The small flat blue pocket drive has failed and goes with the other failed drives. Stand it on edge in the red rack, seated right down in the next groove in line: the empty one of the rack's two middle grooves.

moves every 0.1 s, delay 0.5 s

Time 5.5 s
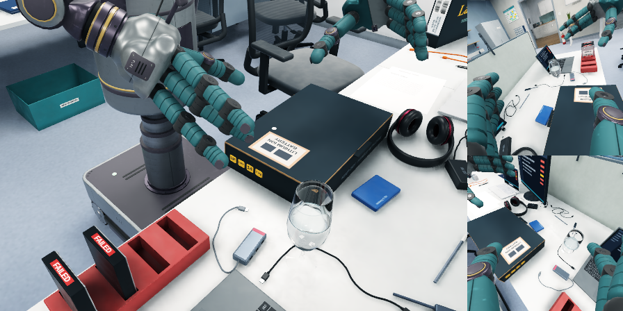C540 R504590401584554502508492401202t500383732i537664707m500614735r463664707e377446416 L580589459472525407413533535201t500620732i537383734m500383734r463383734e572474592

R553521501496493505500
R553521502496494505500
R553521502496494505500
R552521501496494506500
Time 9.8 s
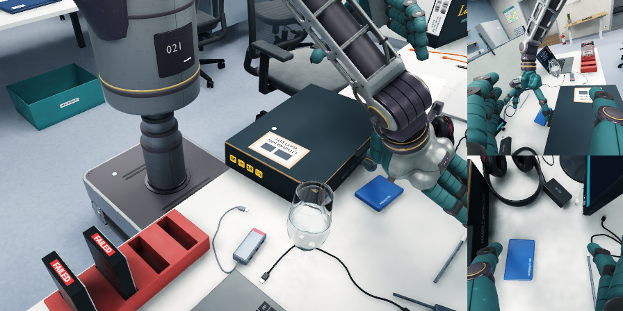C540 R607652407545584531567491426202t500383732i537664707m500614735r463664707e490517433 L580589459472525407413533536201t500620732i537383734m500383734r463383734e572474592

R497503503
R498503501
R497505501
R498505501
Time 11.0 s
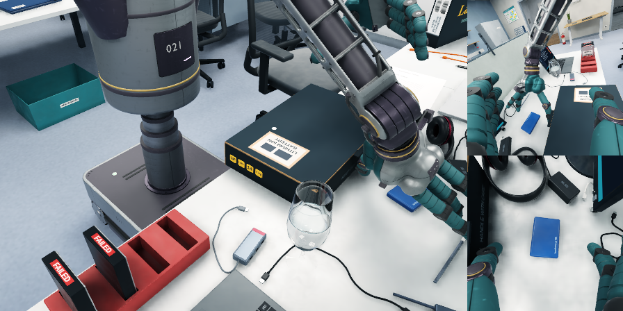C540 R605658409545584531567492426202t500383732i537664707m500614735r463664707e490520434 L580589459472525407413533536201t500620732i537383734m500383734r463383734e572474592

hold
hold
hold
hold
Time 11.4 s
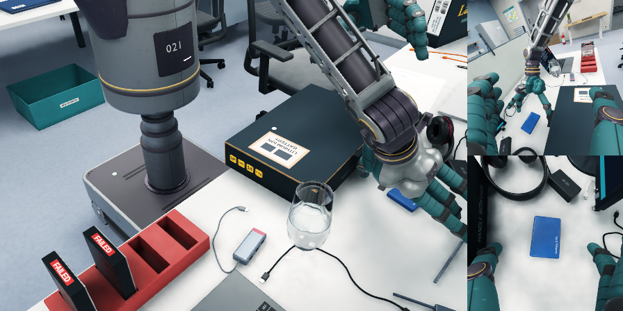C540 R605660409545584532567492426202t500382732i537664707m500614735r463664707e490522434 L580589459472525407413533536201t500620732i537383734m500383734r463383734e572474592

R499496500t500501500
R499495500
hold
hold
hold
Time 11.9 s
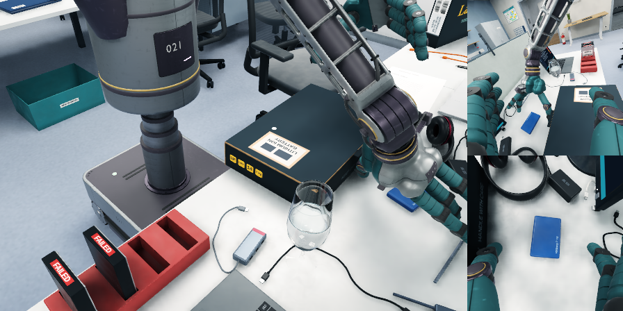C540 R605660409545584531567492426202t500382732i537664707m500614735r463664707e490521434 L580589459472525407413533536201t500620732i537383734m500383734r463383734e572474592

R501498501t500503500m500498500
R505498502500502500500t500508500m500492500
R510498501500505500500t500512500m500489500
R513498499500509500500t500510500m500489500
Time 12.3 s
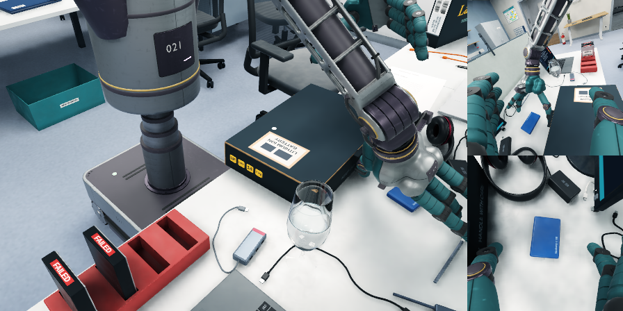C540 R605659409545584531567491426202t500384732i537664707m500614735r463664707e490521434 L580589459472525407413533536201t500620732i537383734m500383734r463383734e572474592

R516498499500513499500t500508500m500489500
R518498499500515499500t500506500m500489500
R518498500500515499500t500506499m500490499
R518498499500514500500t500506499m500496499
R515499499499512500500t500507500m500497500
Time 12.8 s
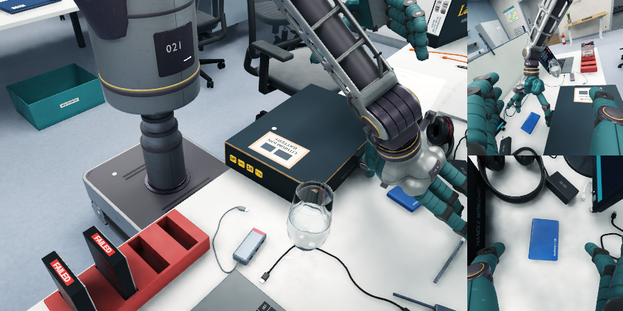C540 R607659409546584530565492424186t500391732i537664707m500606735r463664707e491522435 L580589459472525407413533536201t500620732i537383734m500383734r463383734e572474592

R513498497499511499500t500499501i500499501m500495501r500499501
R510498495499510499500t500505502i500493506m500484502r500493506
R508497494499509499500t500502500i500501500m500501500r500501500
R508498494499508499500t500505500i500499501m500496500r500499501
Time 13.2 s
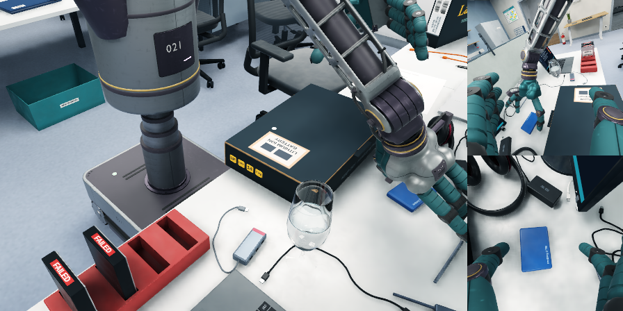C540 R615659408551584522549493413163t500400732i537664707m500592735r463664707e494521438 L580589459472525407413533536201t500620732i537383734m500383734r463383734e572474592

R507498495500507499500t500503499i500504496m500508499r500504496
R507499495500507500500i500502498m500505499r500502498
R506498494499507500500
R506498495499507499500t500500499
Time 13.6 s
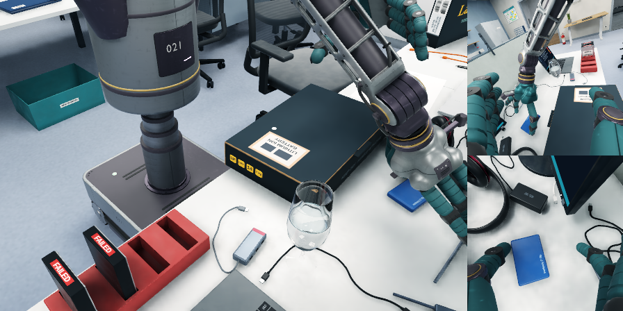C540 R621660407553584514534494406153t500403733i537662708m500585735r463662708e497521443 L580589459472525407413533536201t500620732i537383734m500383734r463383734e572473592

R505498495499506499500
R504498495499504499500
R504498496
R502498497
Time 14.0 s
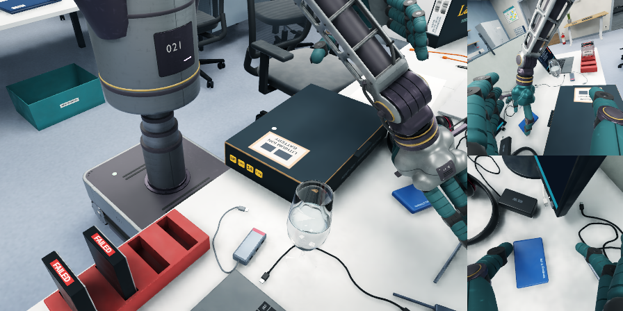C540 R625660404554584508524494403151t500408732i537663707m500587735r463663707e499523446 L580589459472525407413533536201t500620732i537383734m500383734r463383734e572473592

hold
hold
hold
R497498503t500507500m500494500
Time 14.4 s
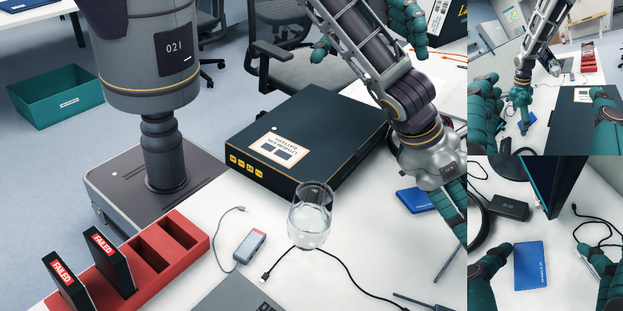C540 R628660402555584504516494402153t500408732i537664707m500589734r463664707e500525448 L580589459472525407413533536201t500620732i537383734m500383734r463383734e572473592

R495498505t500512500m500489500
R493498507501501499500t500512500m500488500
R490498508t500497500m500488500
R487499508501501499500m500488500
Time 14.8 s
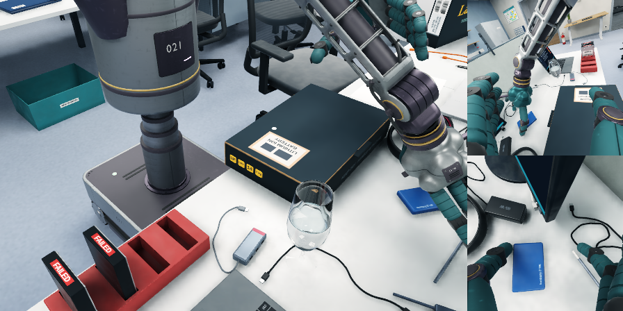C540 R629660401555584503516493402153t500408731i537664707m500589734r463664707e500527448 L580589459472525407413533536201t500620732i537383734m500383734r463383734e572473592

R484498509m500488500
R483498507m500488500
R483498505502500500500t500506500m500499500
R483500503502501500500t500514501i500497503m500492500r500497503
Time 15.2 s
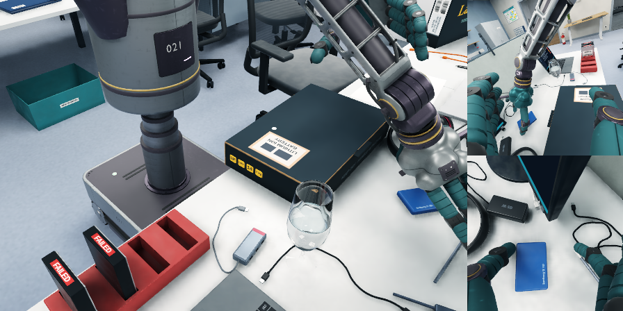C540 R628660403555583503515493401134t500417731i537664707m500580734r463664707e500524448 L580589459472525407413533536201t500620732i537383734m500383734r463383734e572474592

R484499503t500508500i500501500m500498500r500501500
R486499504502500500500t500509500m500495500
R487499502t500511500m500497500
R489500501503499500500t500513500
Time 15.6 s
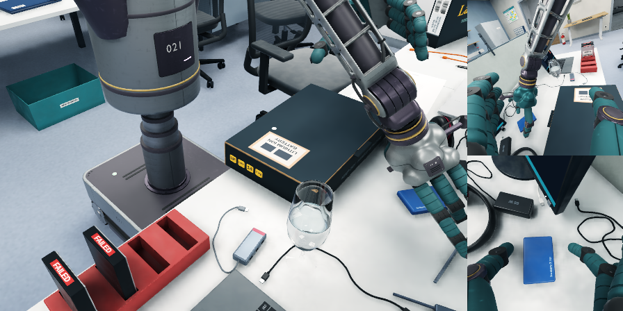C540 R623660406557582502514493401128t500410732i537664707m500567734r463664707e498515445 L580589459472525407413533536201t500620732i537383734m500383734r463383734e572474592

R491499500503500500500t500511500e499505498
R492500500504500500500t500511500e501507501
R493500501t500506500i500497503m500488499r500497503e502507501
R495500499502499500500t500501500i500499500m500499500r500499500e501508501
